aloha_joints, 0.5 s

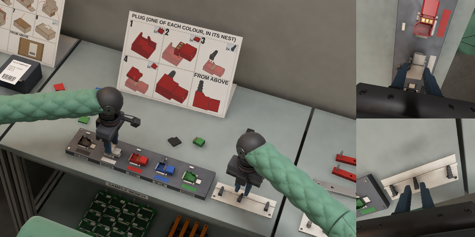R joints 113 55 -107 115 103 -87 65, 692 -262 53, 0 0 -100, -12 -99 0, 21. L joints 98 49 -87 114 98 -96 -27, 696 193 55, 0 0 -100, -100 4 0, 35. Torso joints 462. Base. Camera -426 -402 1532, 65 21 -73, 36 -93 5
[1.703, 0.863, -1.518, 1.996, 1.703, -1.671, -0.471, 0.32, 1.977, 0.961, -1.860, 2.011, 1.791, -1.514, 1.135, 0.19, 0.462, 0.000, 0.000, 0.000]

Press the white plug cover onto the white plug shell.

[1.689, 0.861, -1.523, 1.997, 1.689, -1.661, -0.470, 0.21, 1.976, 0.960, -1.860, 2.009, 1.791, -1.513, 1.135, 0.19, 0.462, 0.000, 0.000, 0.000]
